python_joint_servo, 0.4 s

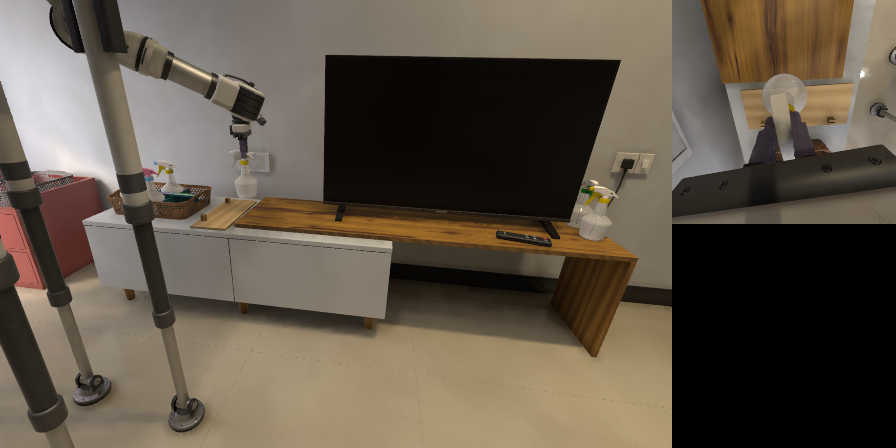R joints 56 66 -87 93 65 -94 -69, 766 -67 656, 1 0 -100, -96 -26 -1, 19. Torso joints 535. Base. Camera -436 -726 905, 90 21 -38, 23 -97 3
arm.servo_j([0.976, 1.144, -1.519, 1.631, 1.139, -1.632, -1.210])
arm.gripper.move(0.019)
torso.move(0.535)
base.move(0.000, 0.000, 0.000)

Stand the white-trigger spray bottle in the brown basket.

arm.servo_j([0.892, 1.123, -1.531, 1.823, 1.137, -1.706, -0.950])
arm.gripper.move(0.000)
